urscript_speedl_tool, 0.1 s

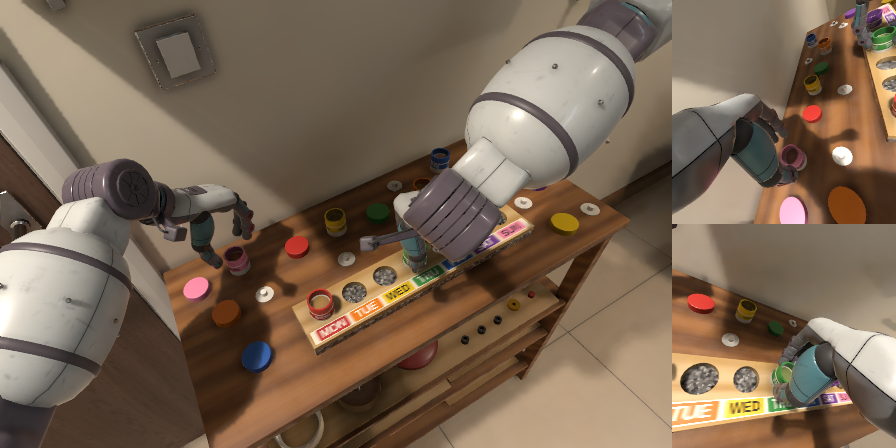R 76 554 440, 3 100 4, -4 -4 100, 32, tips 21 31 153, 30 83 155, 5 84 155. L -260 536 472, 0 100 0, -48 0 -88, 56, tips 21 -20 154, 30 -96 155, 6 -96 154. Camera 609, -8 73 68, 99 11 0

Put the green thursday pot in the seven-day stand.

speedl(in_tool([0.000, -0.001, 0.025, 0.00, 0.00, 0.00]), a=5) # right
rq_move(217) # right
set_thumb([0.000, -0.032, 0.012]) # right
set_index([-0.005, 0.010, 0.011]) # right
set_middle([0.000, 0.000, 0.000]) # right
speedl(in_tool([0.000, 0.000, 0.000, 0.00, 0.00, 0.00]), a=5) # left
rq_move(135) # left
set_thumb([0.000, 0.000, 0.000]) # left
set_index([0.000, 0.000, 0.000]) # left
set_middle([0.000, 0.000, 0.000]) # left
